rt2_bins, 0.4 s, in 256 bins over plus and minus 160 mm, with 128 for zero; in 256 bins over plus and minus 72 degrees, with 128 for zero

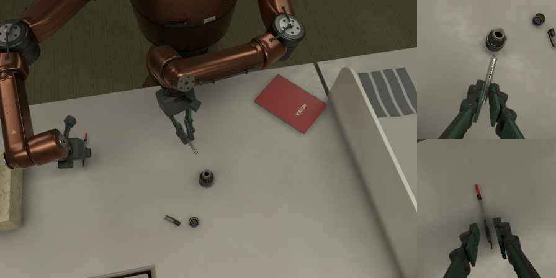R 595 -427 40, -37 6 -93, 13 99 1, 28. L 632 -93 112, 29 11 -95, 34 -94 0, 11. Camera 1187 -152 1138, -46 11 -88, 19 98 2

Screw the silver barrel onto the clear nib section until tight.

0 128 128 123 128 128 128 204 128 128 128 128 128 128 238
